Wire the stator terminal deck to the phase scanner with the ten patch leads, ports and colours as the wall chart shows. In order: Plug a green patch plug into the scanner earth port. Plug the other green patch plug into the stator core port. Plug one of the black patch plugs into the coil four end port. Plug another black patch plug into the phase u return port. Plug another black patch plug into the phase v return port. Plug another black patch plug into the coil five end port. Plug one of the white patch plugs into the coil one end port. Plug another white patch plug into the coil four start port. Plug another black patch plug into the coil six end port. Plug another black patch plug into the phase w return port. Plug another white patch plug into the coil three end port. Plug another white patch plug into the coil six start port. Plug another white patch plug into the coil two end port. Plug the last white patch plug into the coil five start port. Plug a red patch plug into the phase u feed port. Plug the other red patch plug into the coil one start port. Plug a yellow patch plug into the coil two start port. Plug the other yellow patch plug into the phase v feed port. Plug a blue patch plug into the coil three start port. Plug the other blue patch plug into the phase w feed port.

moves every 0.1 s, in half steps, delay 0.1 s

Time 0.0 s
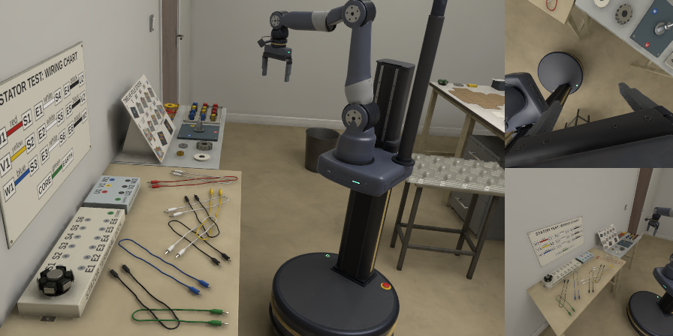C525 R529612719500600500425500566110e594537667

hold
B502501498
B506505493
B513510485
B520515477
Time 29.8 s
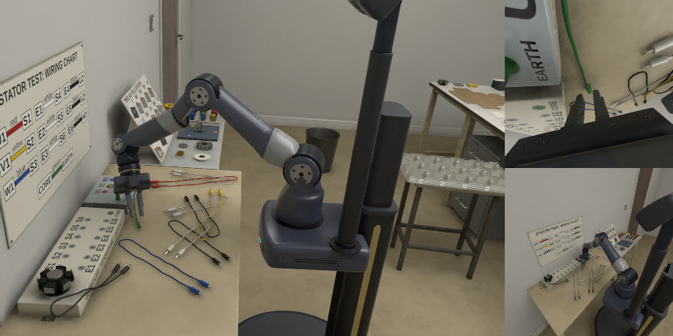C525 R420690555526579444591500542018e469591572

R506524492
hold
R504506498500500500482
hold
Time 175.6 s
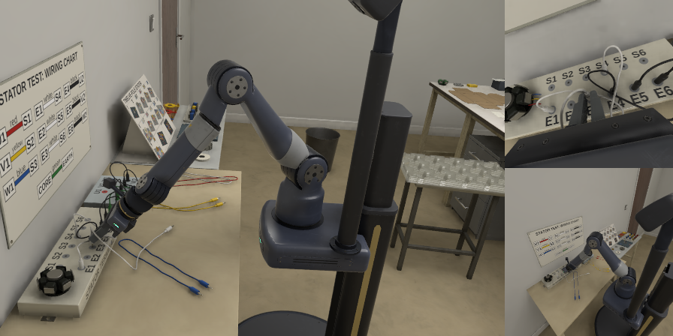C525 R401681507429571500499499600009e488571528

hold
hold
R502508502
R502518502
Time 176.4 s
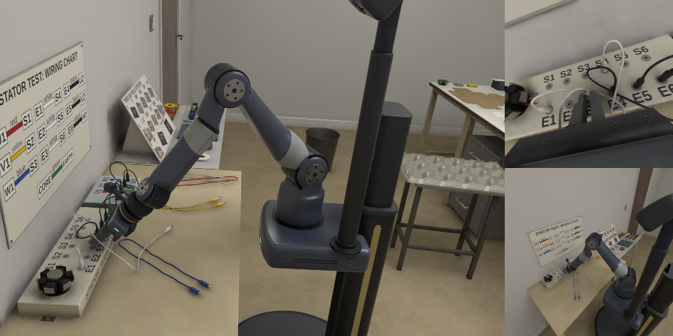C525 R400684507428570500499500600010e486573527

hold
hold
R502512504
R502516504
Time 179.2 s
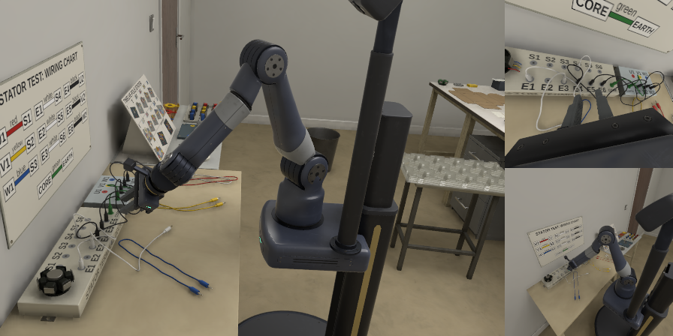C525 R421659518434568533483444581026e508557530

R535520550547498443500
R534530544541498438500
R532538536533498434500
R528542526523498432500
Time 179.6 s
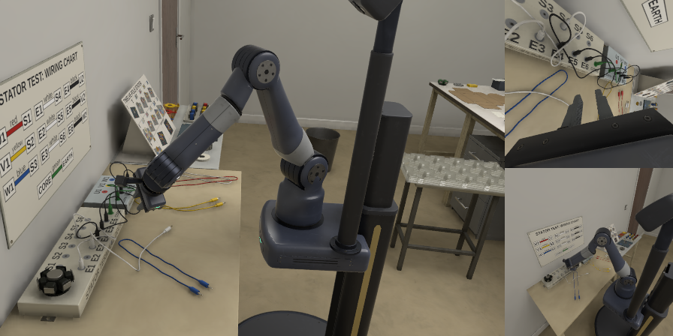C525 R429663529462573558454431556026e502561527

R526544520515496428500
R524542518507496428500
R522542514499496432500
R522544512493496434500
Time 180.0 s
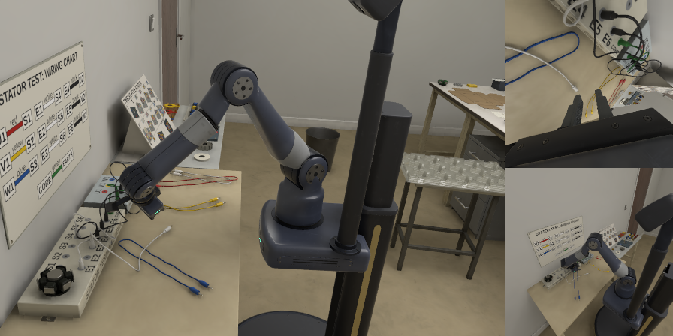C525 R433671533495575566425453547026e489572524

R518542510491498448500
R514540508492500462500
R512532508496500478500
R508522506500500490500
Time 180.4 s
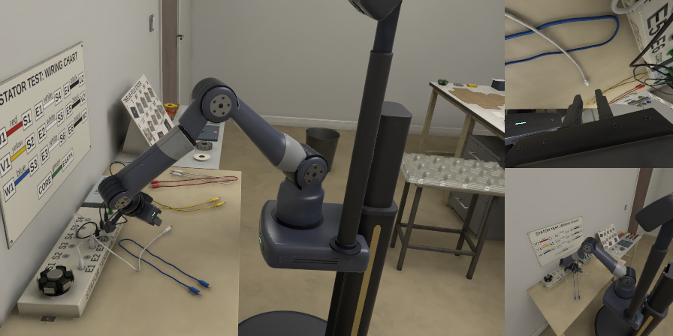C525 R438682535530572563412496547026e478583524

R504510504
R502506502
hold
hold
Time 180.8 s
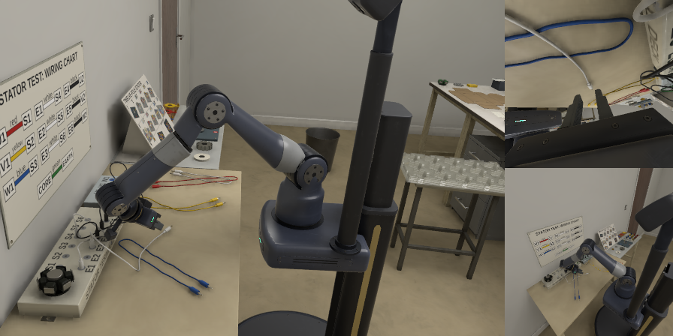C525 R438685536533570563412500547026e476586524

hold
R506502512
R512510522
R518518534
R522524542498498500500
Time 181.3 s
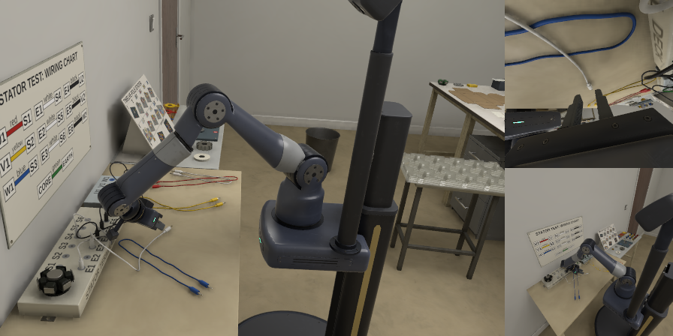C525 R440687538533570563412500547026e476586525

R524530542
R520532536
R512530522
R506524510
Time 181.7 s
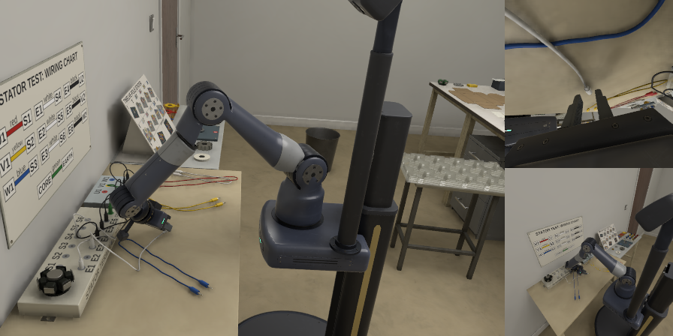C525 R444693547533571563411500546026e474586528

R504512504
hold
R502504502500498500474
hold
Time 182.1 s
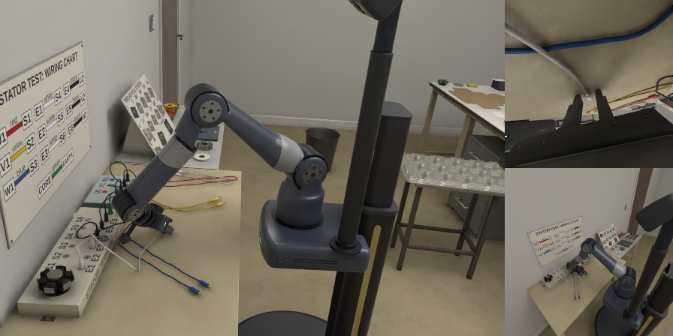C525 R444696548532571563411500546026e473587528

hold
hold
hold
hold
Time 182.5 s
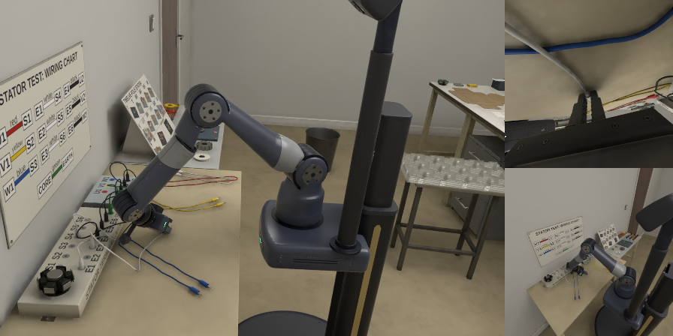C525 R444696547532571563411500545010e473587528

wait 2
R500488502
R494472502498502502500
R482448500498504516500
R470434496500504532500
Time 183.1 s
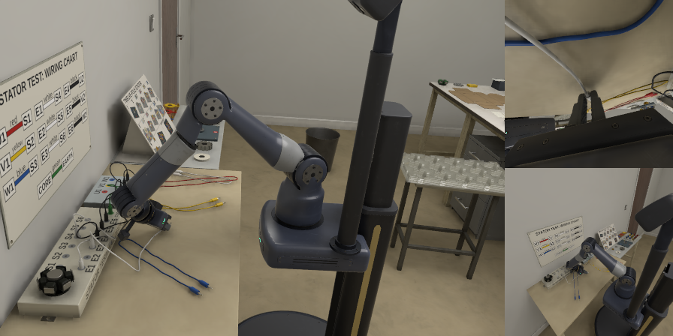C525 R443692548531572562411498546010e474586529

R464432492501508550500
R460440490501512562500
R458446488497516566500
R458452486491518566500
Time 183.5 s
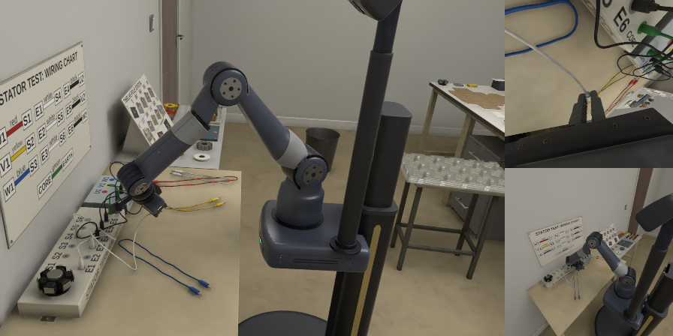C525 R435680546509578562420469551010e485573531

R456452486487518566500
R454454483481518566500
R450456481475520564500
R446458483471522560500
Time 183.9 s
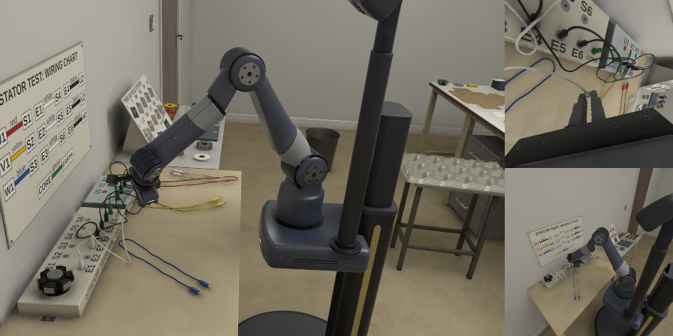C525 R424668541473580553456441568010e495564534

R442464487467524556500
R436472491463524554500
R432484497459526552500
R428498501455526548500
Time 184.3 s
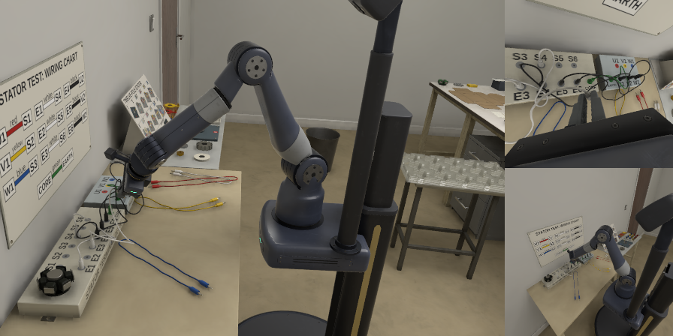C525 R410661538449576540495451587010e500560537

R428512507452526541500
R428524511448528535500
R432542515454524525500
R440554515466518516500
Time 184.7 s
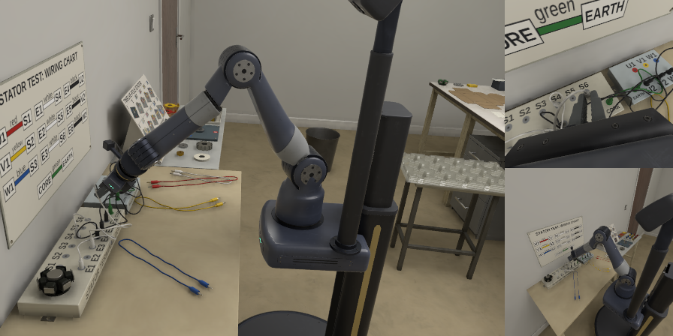C525 R394665540434571525524488596010e493563540

R460554512482510508500
R482546508
R494534504500500500500
R498522504
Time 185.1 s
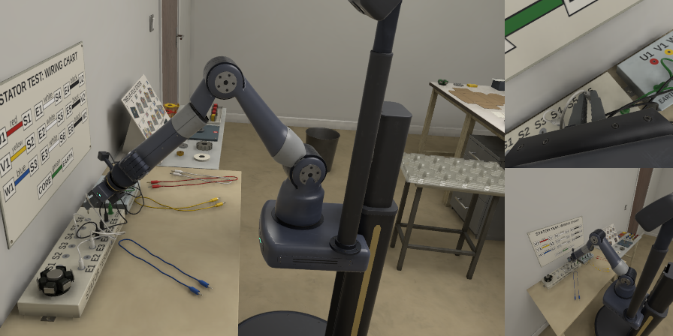C525 R387676541432570521530500595010e483572541

R500510502
R502504502
hold
hold
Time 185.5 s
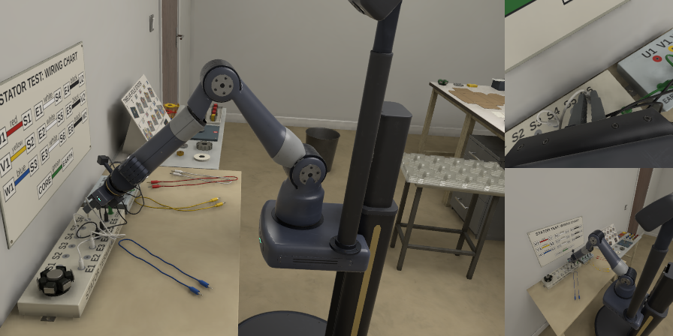C525 R386678542432571521530500596010e481574541

hold
R500502500
R500506500
R500508500
R502508500
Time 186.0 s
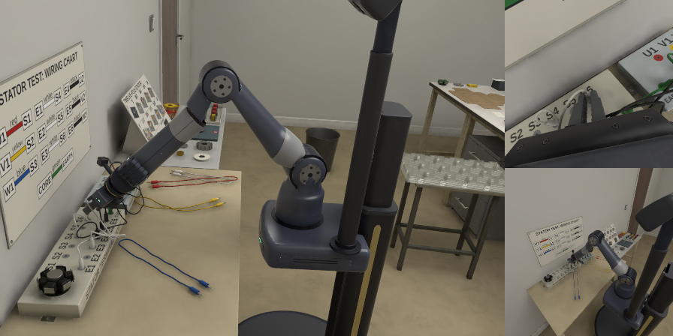C525 R386680541432571521530500595010e480574541

R502510502
R502510502
R502506502
hold
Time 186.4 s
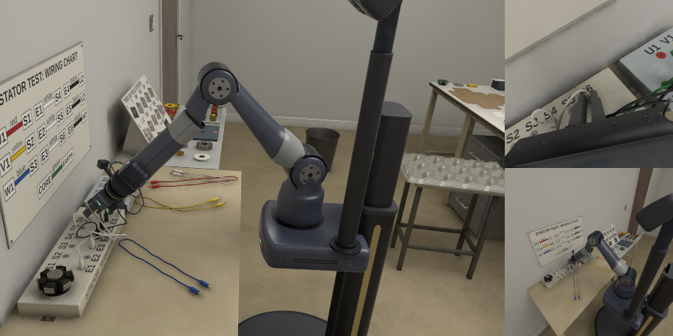C525 R386681541432570521530500596010e479575541

hold
R502510502
R502520502
R502524502
R502524502
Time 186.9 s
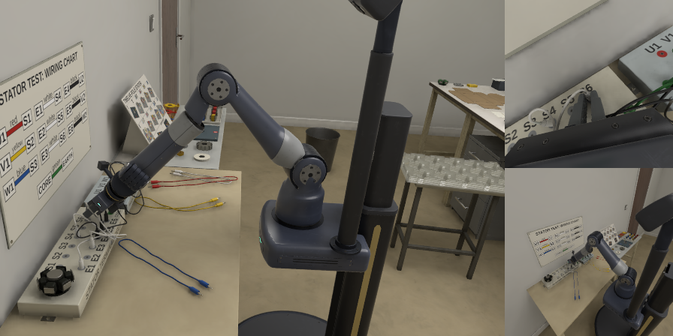C525 R386683541432570521530500596010e478576540

hold
R502518502
hold
hold
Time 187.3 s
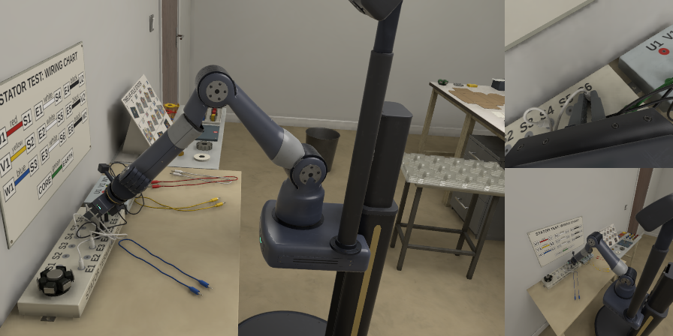C525 R386684541432570521530500595010e478578540

R502504502
R502496502
hold
hold
hold
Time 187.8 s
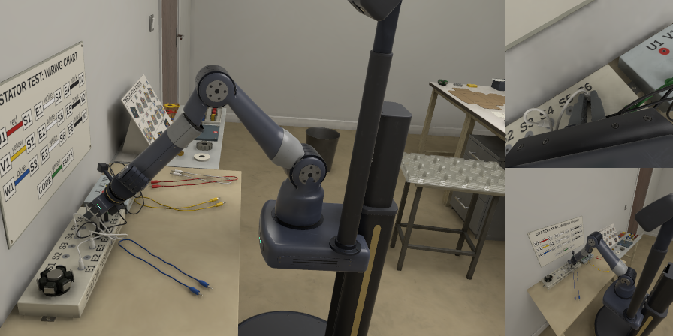C525 R386684541432571521530500595010e478577540

hold
R502496500500500500515
hold
R504496502
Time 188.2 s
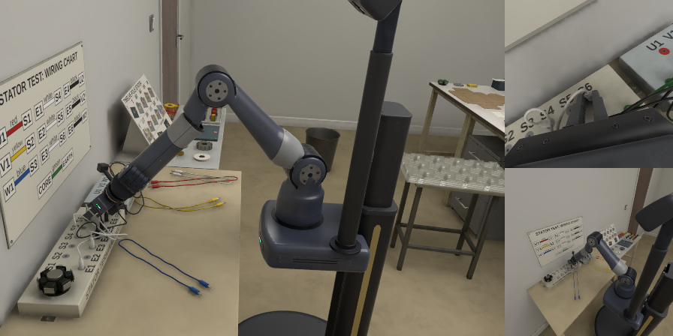C525 R386684541433571521530500595015e478577540

hold
R508492500
R516482496
R530466492
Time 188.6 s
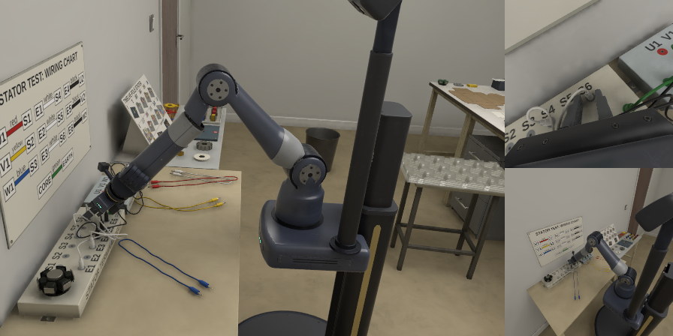C525 R386683541433571521530500595025e479576540

R544450488
R550432489498502502500
R548414493494502506500
R546420517490512504500
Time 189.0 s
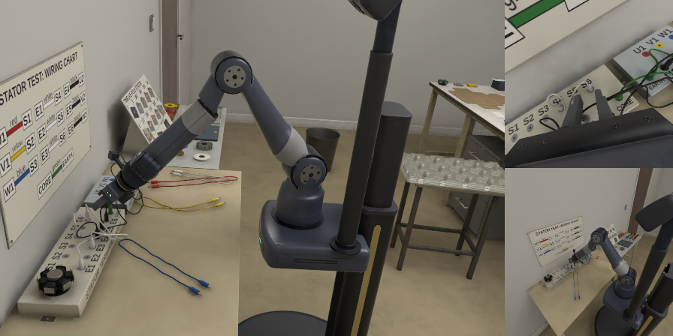C525 R396670539432570521530502595025e488567540

R547444557484526500500
R547470585476538496500
R549486597466548494500
R549496595462554494500
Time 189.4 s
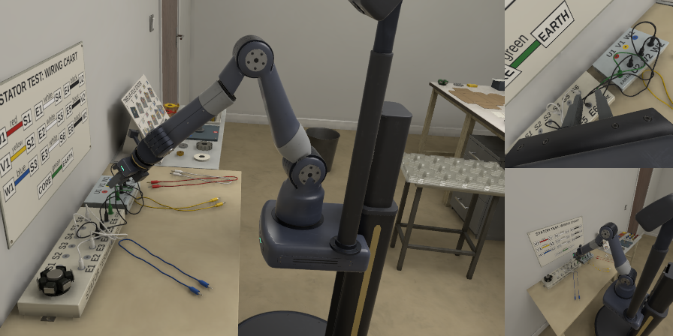C525 R406660552437574524551515585025e501557546

R547500591460556494500
R547500587458556496500
R545498587458558498500
R543498584458558502500
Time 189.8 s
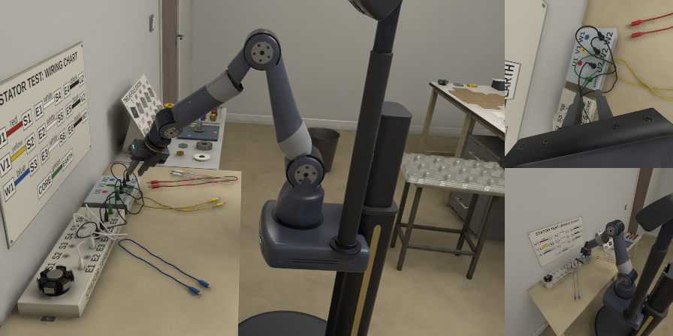C525 R415660569449583524578532554025e507554555

R539498580456556504500
R539498580456556506500
R537496578458554508500
R537496578458554512500
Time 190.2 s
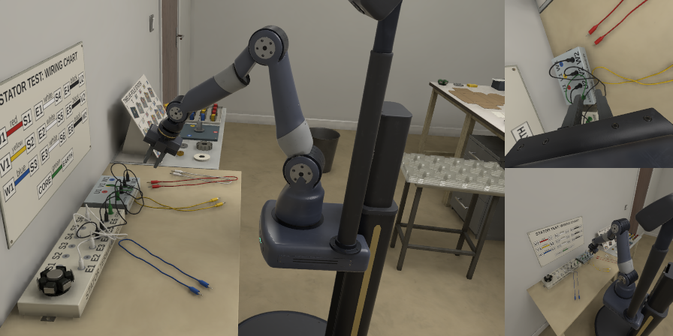C525 R425659590456589514589545497025e512552563

R537496578458556516500
R535498578458554516500
R533500578460554518500
R533506578460554520500
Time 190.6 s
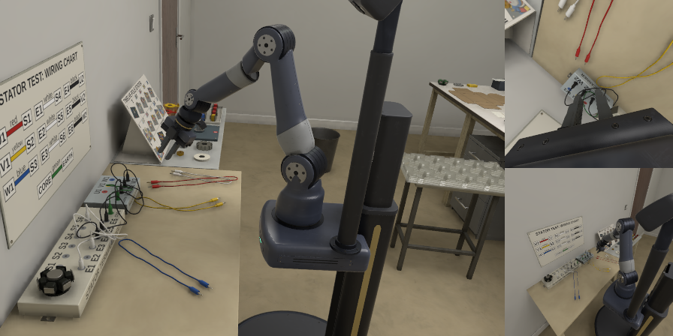C525 R433659608450586505572545447025e516552571

R533512578460554520500
R531520578462554520500
R531528578462554522500
R531538576464554522500
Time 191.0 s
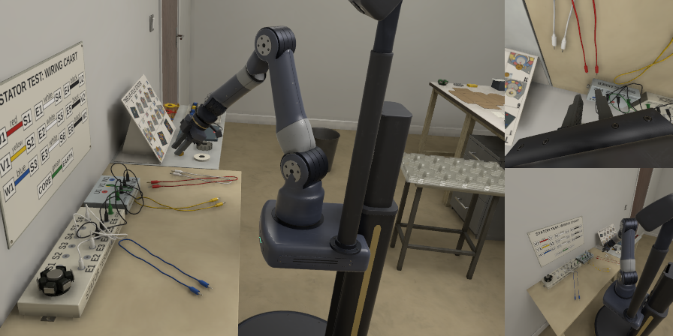C525 R439661623440580502541533415025e517554581

R531548578464554522500
R529558572468548518500
R529564566476540512500
R525560554484528506500
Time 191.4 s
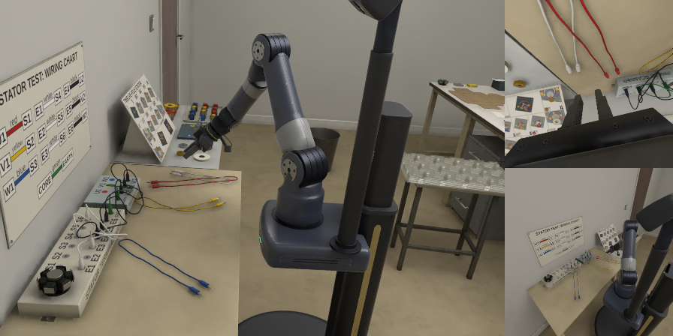C525 R446674642430571508497508400025e516562596

R520550538490516502500
R512538526494510500500
R508526516496506498500
R506516508
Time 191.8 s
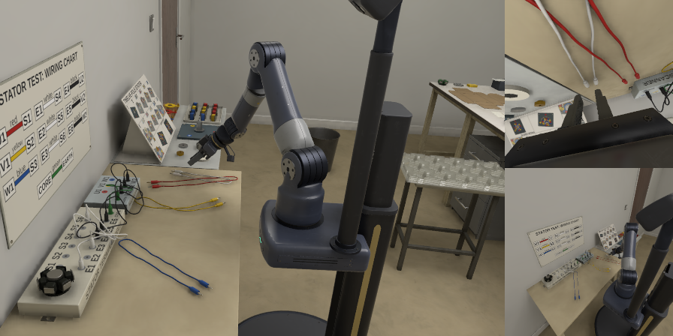C525 R450684650430570511485500401025e514569607

hold
R500500500
R500500500
hold
hold
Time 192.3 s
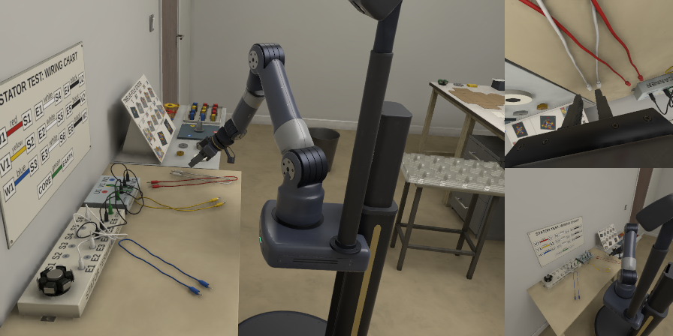C525 R450686651430571511484500401025e513571608

hold
hold
hold
R500498496
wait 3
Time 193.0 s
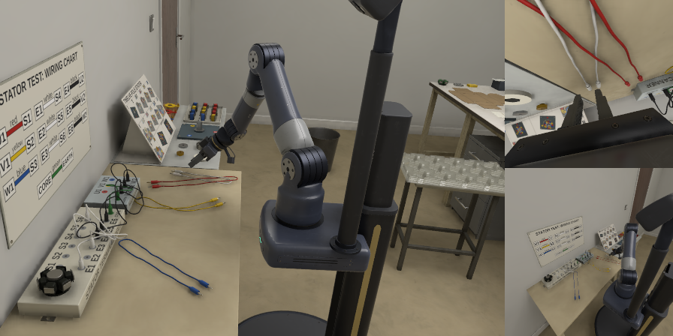C525 R450686650430571511484500401025e513571608

R490504502500500500497
R478512504
R464518506500498500500
R456524508500496500500
R456530510500496500500
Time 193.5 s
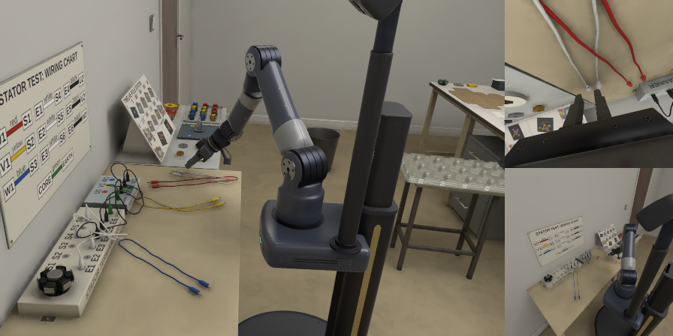C525 R446688651430571510485500401022e510574610

R462534508500496500500
R476530504
R490522500
R498510500
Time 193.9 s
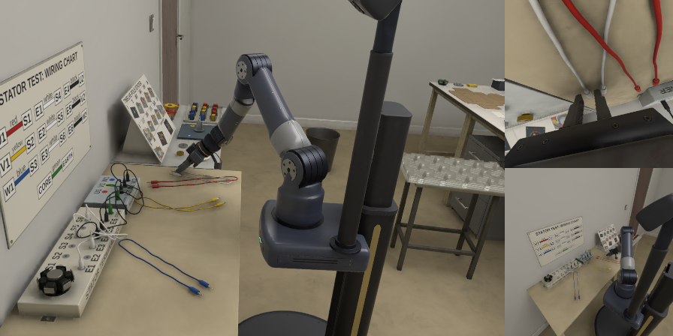C525 R437695653430571508488499401022e504581613

R500508500502500500478
hold
hold
hold
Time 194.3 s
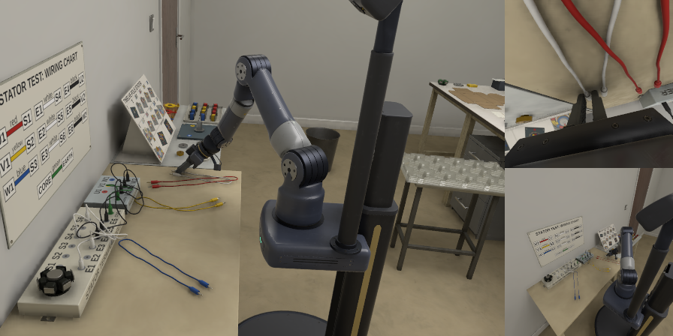C525 R437696653430570509488500401011e504582613

hold
hold
R504492498
R510474498
R522448498
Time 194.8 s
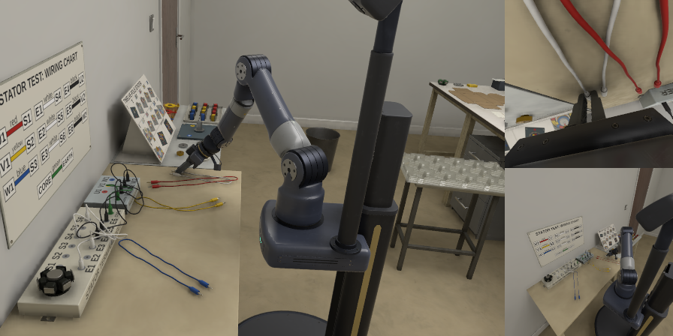C525 R437696653430571509488500401010e504581613

R536430496
R554414493
R572408491502496496500
R586406489510488488500
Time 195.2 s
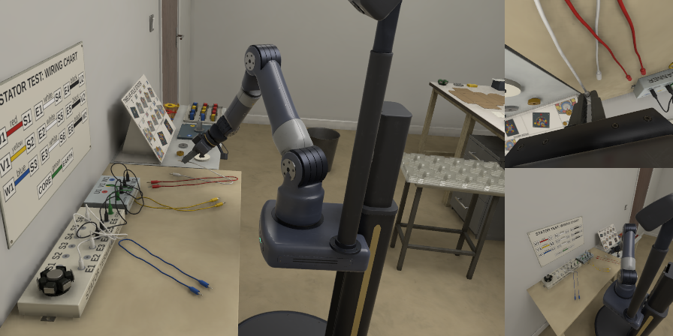C525 R445681652430571509487501401010e512570607

R592408489516482478500
R592408489522472470500
R586404491526464466500
R578396491528456464500
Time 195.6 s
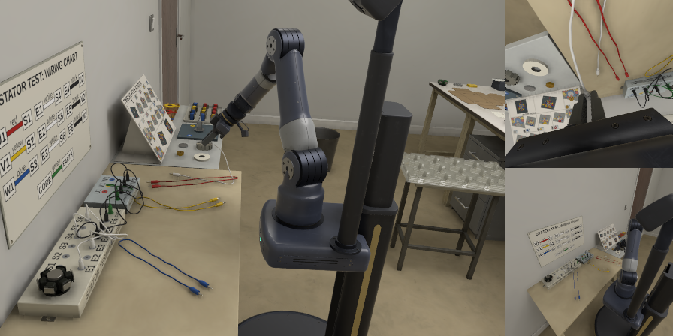C525 R464661650439579509502513401010e527555591

R566390491528452464500
R554384487528450466500
R542384478526446470500
R532384468524442472500
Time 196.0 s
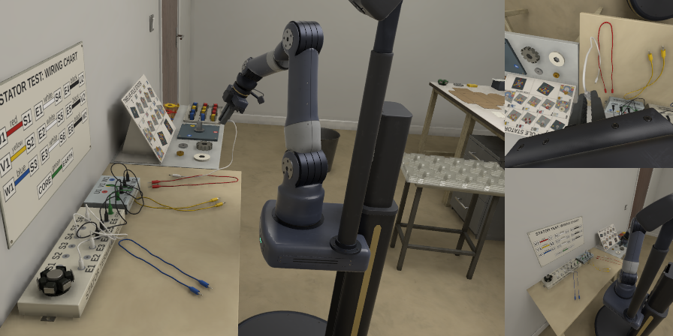C525 R478640649455589510535528411010e537548573

R524386458524442474500
R517394448524440478500
R511400438522440480500
R503412428522440482500
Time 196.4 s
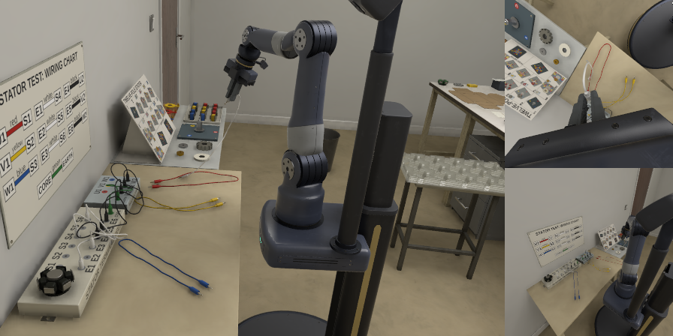C525 R485612639470595513578532446010e543546558

R497420418522438484500
R491430408524440486500
R485440400524442488500
R481454390524446488500
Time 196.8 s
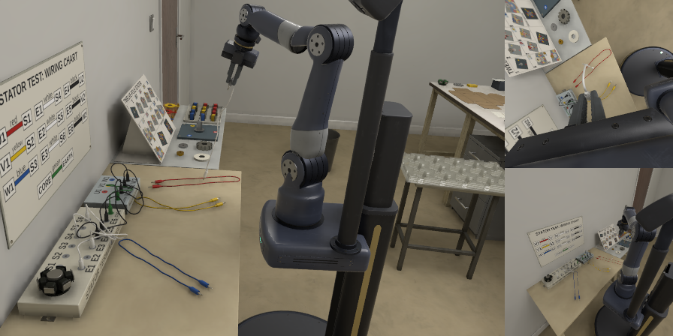C525 R485595622475595518596527491010e552546546

R479466384522450488500
R479478376520454488500
R477490374518460490500
R477504376516466492500
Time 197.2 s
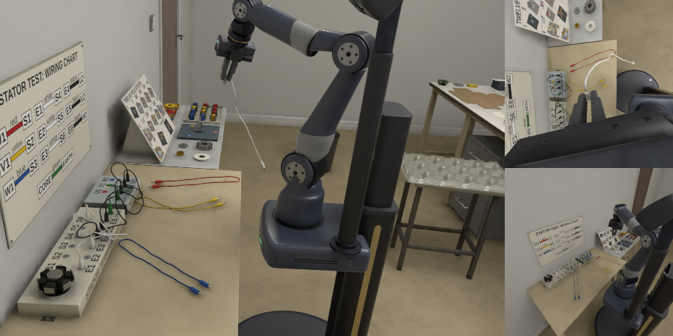C525 R481587596476593526594516531010e568549542

R477516378514470492500
R479532388512476492500
R479546400510480492500
R477560410506486494500
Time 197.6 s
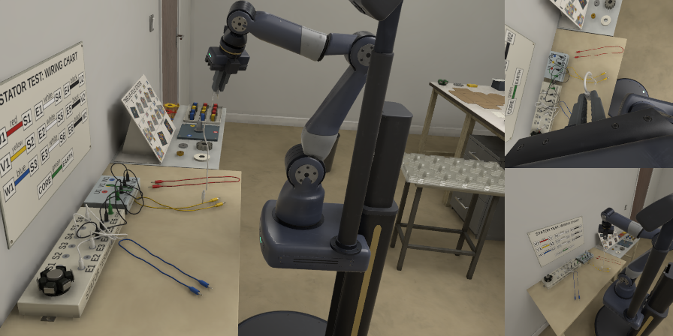C525 R477590570475591532585505553010e574550556

R477568418502490496500
R477572424
R475574430500498500500
R477576442
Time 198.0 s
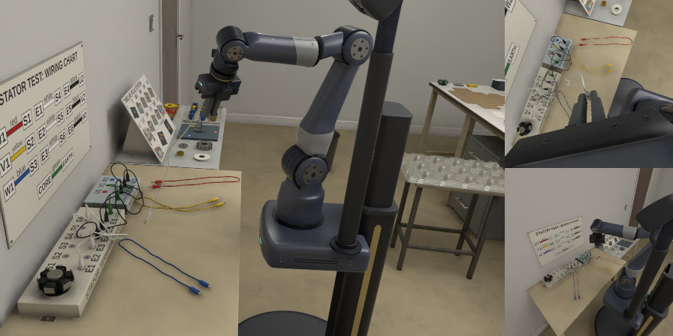C525 R472604551475591534581500559010e565548562

R478580456
R482578470
R484572482
R484560486
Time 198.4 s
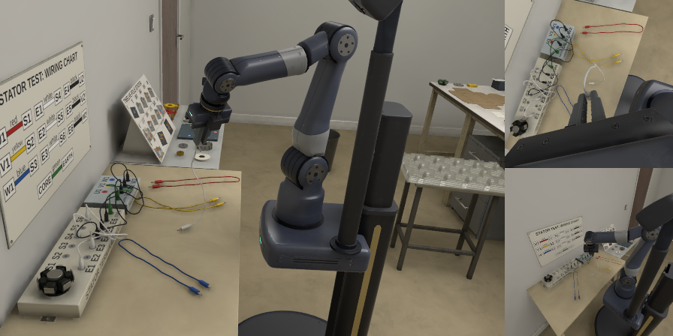C525 R468619542475590535581500559010e555546559

R484548488
R488536490
R490528492
R492518494
